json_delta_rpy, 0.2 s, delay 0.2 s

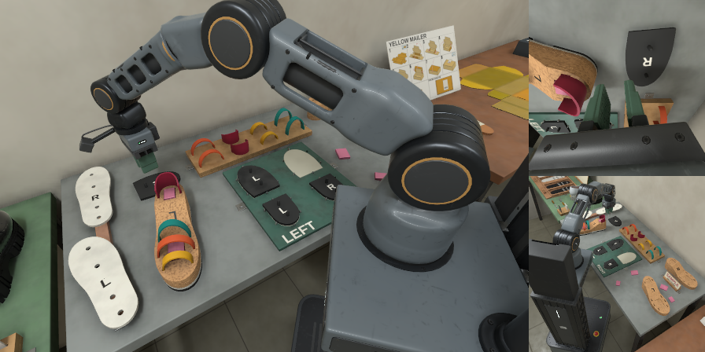R 643 -105 127, -1 0 -100, 81 -59 -1, 23. Base. Camera 203 361 555, 21 -72 -66, -97 -24 -5

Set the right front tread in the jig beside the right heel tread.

{"arm": {"position": {"x": 6.1, "y": -26.3, "z": -23.9}, "rotation": {"roll": 0.1, "pitch": -0.4, "yaw": -12.2}}}
